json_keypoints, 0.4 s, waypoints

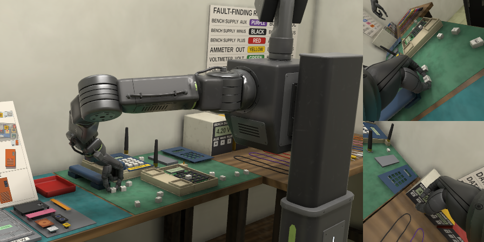R 428 -280 168, 1 0 -100, 98 18 1, 8, tips 13 25 104, 13 55 105, 5 36 62, -8 34 55, -18 32 50. L 410 296 16, 0 0 -100, 4 100 0, 7, tips 13 -26 105, 13 -54 105, 5 -36 63, -8 -34 56, -17 -33 50. Base. Camera -717 1120 526, 70 -68 -21, -69 -72 5
{"right": {"points": [426.8, -279.2, 288.2, 413.8, -282.0, 168.2, 441.6, -277.0, 168.3], "thumb": [12.9, 24.6, 104.2], "index": [12.9, 54.8, 105.5], "middle": [5.2, 36.2, 61.8], "ring": [-8.0, 34.1, 55.0], "little": [-18.0, 32.3, 49.6]}, "left": {"points": [410.1, 296.1, 135.7, 410.7, 309.2, 15.7, 409.6, 282.4, 15.8], "thumb": [12.7, -25.9, 104.5], "index": [12.6, -54.4, 105.2], "middle": [5.2, -36.5, 62.6], "ring": [-8.4, -34.0, 55.6], "little": [-17.5, -32.6, 50.2]}, "base": [0.0, 0.0, 0.000]}

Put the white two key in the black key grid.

{"right": {"points": [427.0, -279.2, 288.2, 414.0, -282.0, 168.1, 441.6, -277.1, 168.3], "thumb": [13.0, 24.4, 104.2], "index": [12.8, 54.6, 105.4], "middle": [5.1, 36.3, 62.0], "ring": [-8.0, 34.1, 55.1], "little": [-17.6, 32.3, 48.9]}, "left": {"points": [409.4, 294.6, 150.5, 409.9, 304.3, 30.4, 409.1, 284.3, 30.5], "thumb": [12.7, -31.6, 102.8], "index": [13.6, -48.8, 103.4], "middle": [5.2, -36.5, 60.2], "ring": [-8.4, -34.0, 53.6], "little": [-17.4, -32.7, 48.3]}, "base": [0.1, -0.1, 0.000]}
